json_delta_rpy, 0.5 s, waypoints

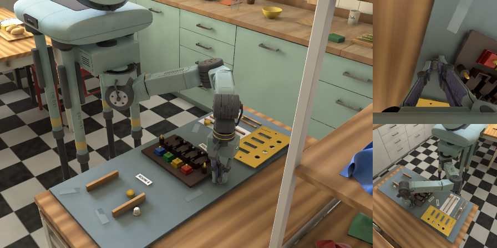R 758 2 39, 1 0 -100, -94 -35 -1, 14. Base. Camera 1330 -679 770, -62 58 -53, 67 74 1

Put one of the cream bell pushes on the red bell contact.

{"arm": {"position": {"x": -20.1, "y": -11.6, "z": 54.5}, "rotation": {"roll": 0.3, "pitch": 0.3, "yaw": -4.2}, "grip": 0.06}, "base": {"forward": -0.1, "left": 0.2, "turn_left": 0.0}}
